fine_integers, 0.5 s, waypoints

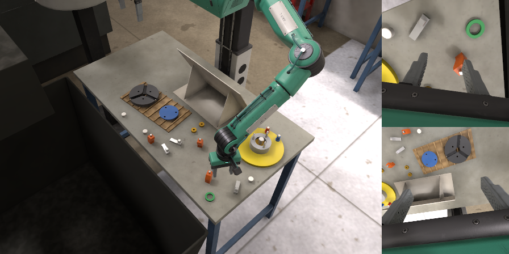R 502 5 1400, 0 0 -100, 0 -100 0, 110. L 524 577 967, 0 0 -100, 88 -48 0, 56. Base. Camera 1043 1001 2023, -42 -50 -76, -76 65 -1
50175,524,140001,31393,-1,-25,11000,52398,57663,96697,27057,15957,-33,5635,0,0,0

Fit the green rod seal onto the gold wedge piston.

50158,517,139995,31396,-1,-21,11000,59545,58544,92114,27076,15959,69,5634,-2,-5,-3
